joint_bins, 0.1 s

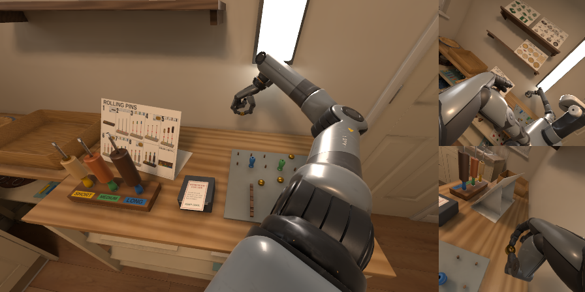R joints 0 89 17 70 113 -85 -40, 454 -630 212, -9 13 -99, 91 41 -3, 6, tips 17 29 107, 25 60 109, 6 45 63, -14 42 56. L joints 16 59 68 114 -39 102 -105, 169 294 546, -27 -93 -24, -96 28 -1, 96, tips 17 13 122, 29 -106 123, 6 -107 125, -18 -107 121. Torso joints 583. Base. Head -49 40. Camera 106 -65 568, 50 -58 -64, -76 -65 0

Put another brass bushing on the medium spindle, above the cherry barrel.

146 129 112 132 122 132 145 0 128 128 128 128 128 128 128 128 128 128 128 128 128 128 128 128 128 128 128 255 128 128 128 128 128 128 128 128 128 128 128 128 128 128 128 128 128 128
